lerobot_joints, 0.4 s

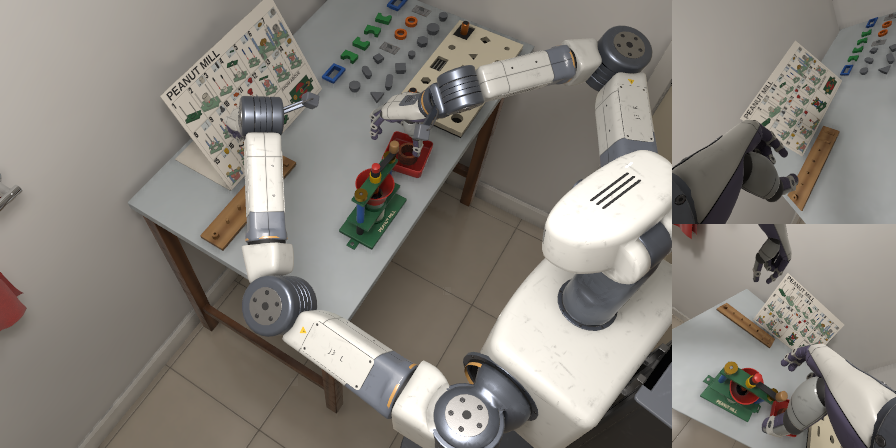R joints 105 53 -93 119 71 -73 58, 533 -168 293, 1 0 -100, 98 20 1, 80, tips 15 0 124, 24 94 125, 6 95 125, -10 40 66, -21 40 59. L joints 82 10 -55 61 51 -80 21, 730 37 300, 0 0 -100, -94 33 0, 15, tips 15 -25 125, 15 -68 125, 6 -43 74, -10 -40 66, -21 -40 59. Torso joints 743. Base. Camera 45 480 1268, 38 -36 -85, -71 -70 -2
{"right_j1.pos": 105.1, "right_j2.pos": 53.3, "right_j3.pos": -92.6, "right_j4.pos": 118.6, "right_j5.pos": 71.2, "right_j6.pos": -72.5, "right_j7.pos": 58.1, "right_grip.pos": 83, "right_thumb_x.pos": 15.1, "right_thumb_y.pos": -0.4, "right_thumb_z.pos": 124.5, "right_index_x.pos": 23.9, "right_index_y.pos": 94.5, "right_index_z.pos": 125.3, "right_middle_x.pos": 6.3, "right_middle_y.pos": 94.6, "right_middle_z.pos": 125.0, "right_ring_x.pos": -9.7, "right_ring_y.pos": 39.9, "right_ring_z.pos": 66.3, "right_little_x.pos": -21.5, "right_little_y.pos": 39.6, "right_little_z.pos": 59.0, "left_j1.pos": 82.3, "left_j2.pos": 10.2, "left_j3.pos": -54.6, "left_j4.pos": 60.7, "left_j5.pos": 50.6, "left_j6.pos": -80.3, "left_j7.pos": 21.0, "left_grip.pos": 16, "left_thumb_x.pos": 15.3, "left_thumb_y.pos": -25.4, "left_thumb_z.pos": 124.6, "left_index_x.pos": 15.3, "left_index_y.pos": -68.3, "left_index_z.pos": 125.1, "left_middle_x.pos": 6.3, "left_middle_y.pos": -43.4, "left_middle_z.pos": 74.1, "left_ring_x.pos": -9.8, "left_ring_y.pos": -39.9, "left_ring_z.pos": 66.1, "left_little_x.pos": -21.1, "left_little_y.pos": -39.5, "left_little_z.pos": 59.0, "t1.pos": 742.6, "forward.pos": 0.0, "left.pos": 0.0, "turn_left.pos": 0.0}

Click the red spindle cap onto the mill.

{"right_j1.pos": 107.7, "right_j2.pos": 57.8, "right_j3.pos": -90.3, "right_j4.pos": 121.7, "right_j5.pos": 75.3, "right_j6.pos": -75.1, "right_j7.pos": 55.7, "right_grip.pos": 84, "right_thumb_x.pos": 15.2, "right_thumb_y.pos": -0.1, "right_thumb_z.pos": 124.4, "right_index_x.pos": 23.8, "right_index_y.pos": 94.7, "right_index_z.pos": 125.3, "right_middle_x.pos": 6.3, "right_middle_y.pos": 94.7, "right_middle_z.pos": 124.9, "right_ring_x.pos": -9.7, "right_ring_y.pos": 40.0, "right_ring_z.pos": 66.4, "right_little_x.pos": -20.7, "right_little_y.pos": 38.9, "right_little_z.pos": 59.6, "left_j1.pos": 82.3, "left_j2.pos": 10.2, "left_j3.pos": -54.6, "left_j4.pos": 60.7, "left_j5.pos": 50.6, "left_j6.pos": -80.3, "left_j7.pos": 21.1, "left_grip.pos": 16, "left_thumb_x.pos": 15.2, "left_thumb_y.pos": -25.5, "left_thumb_z.pos": 124.6, "left_index_x.pos": 14.7, "left_index_y.pos": -68.8, "left_index_z.pos": 125.5, "left_middle_x.pos": 6.3, "left_middle_y.pos": -43.6, "left_middle_z.pos": 74.4, "left_ring_x.pos": -9.9, "left_ring_y.pos": -40.0, "left_ring_z.pos": 65.6, "left_little_x.pos": -20.7, "left_little_y.pos": -39.5, "left_little_z.pos": 59.1, "t1.pos": 742.5, "forward.pos": -0.1, "left.pos": 0.0, "turn_left.pos": 0.0}
